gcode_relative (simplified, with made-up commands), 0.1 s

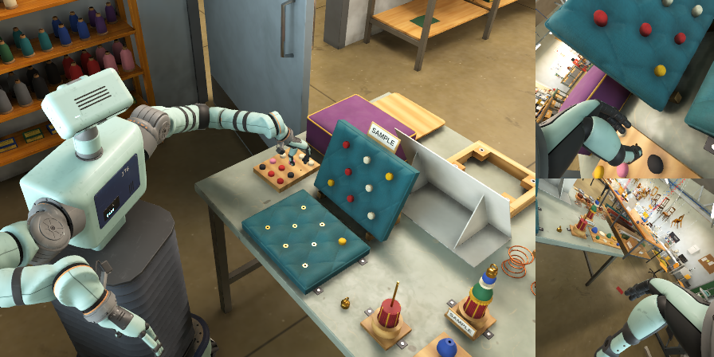R 402 -354 312, 0 0 -100, 100 0 0, 81, tips 13 -10 103, 18 89 104, 3 90 105. L 419 548 88, 0 -1 -100, -73 -69 1, 31, tips 12 -18 104, 18 -61 106, 3 -61 105. Base. Camera 863 -737 1255, -30 67 -68, 92 40 -1

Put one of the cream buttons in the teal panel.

T1 G91 G1 X0.3 Y0.4 Z0.0
T2 G91 G1 X5.5 Y18.9 Z-3.4 A0.1 B-0.3 C0.5 S30.9
